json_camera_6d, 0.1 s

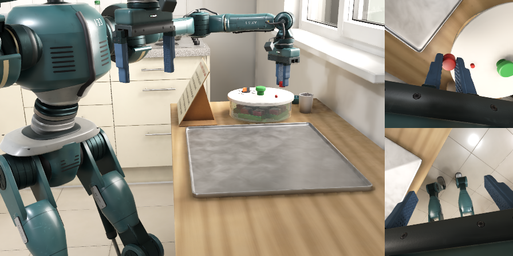R -88 -112 875, 2 95 31, -66 25 -71, 110. L 314 -160 1550, 2 95 30, -51 -25 82, 20. Base. Camera 492, -2 -95 -31
{"right": {"position": [-0.088, -0.112, 0.875], "rotation": [0.754, 0.189, -0.629, -0.657, 0.251, -0.711], "gripper": 0.110}, "left": {"position": [0.314, -0.160, 1.550], "rotation": [-0.859, 0.175, -0.482, -0.512, -0.249, 0.822], "gripper": 0.020}, "base": [0.000, 0.000, 0.000]}

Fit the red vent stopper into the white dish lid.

{"right": {"position": [-0.088, -0.112, 0.875], "rotation": [0.754, 0.189, -0.629, -0.656, 0.251, -0.712], "gripper": 0.110}, "left": {"position": [0.308, -0.176, 1.597], "rotation": [-0.740, 0.222, -0.635, -0.673, -0.208, 0.710], "gripper": 0.010}, "base": [0.000, 0.000, 0.000]}
